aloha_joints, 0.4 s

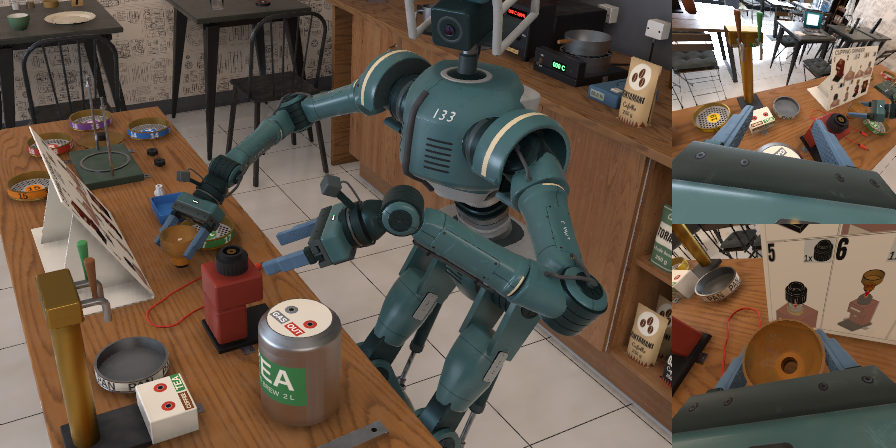R joints 40 59 -57 99 -130 29 19, 580 -262 71, 74 35 -58, 42 -91 -1, 82. L joints 47 61 -27 113 -102 54 0, 548 233 316, 72 -54 -44, -61 -79 -1, 82. Torso joints 387. Base. Camera 961 1170 934, -42 -77 -49, -88 47 1
[0.821, 1.061, -0.474, 1.967, -1.772, 0.951, 0.003, 0.75, 0.705, 1.031, -0.989, 1.730, -2.268, 0.509, 0.336, 0.75, 0.387, 0.000, 0.000, 0.000]

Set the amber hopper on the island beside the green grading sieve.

[1.020, 0.751, -0.726, 1.822, -2.252, 1.219, 0.403, 0.75, 0.674, 1.006, -0.992, 1.686, -2.293, 0.471, 0.332, 0.67, 0.387, 0.000, 0.000, 0.000]
